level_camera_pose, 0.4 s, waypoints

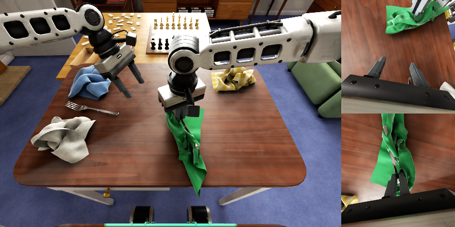R 28 388 271, 0 100 0, -90 0 -43, 9. L -119 363 367, 40 89 -20, -43 -1 -90, 64. Base. Head 0 54. Camera 1260, 0 81 58, 100 0 0
R507597318500600500410500457009 L470591342540589480457499410064 B500500500 E500500

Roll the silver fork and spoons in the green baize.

R507597318500600500410500457000 L480592345534589470433500426064 E501501
